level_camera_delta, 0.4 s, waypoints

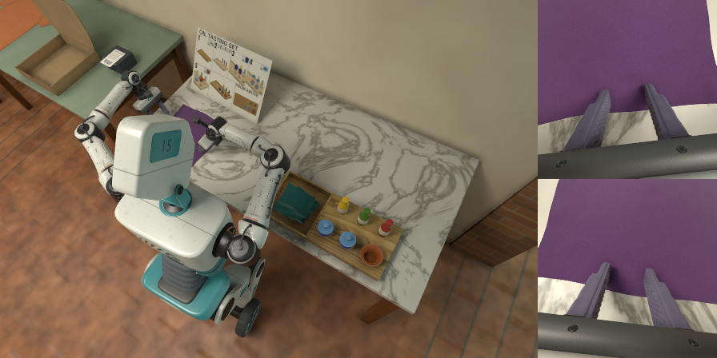R -368 1228 869, -43 85 29, 55 0 83, 50. L -564 1229 1002, 31 93 -21, -56 0 -83, 50. Base. Camera 1246, -6 87 48, 100 6 0

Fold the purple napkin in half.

R500503500500500499490 L500503500500499500479 B500500500
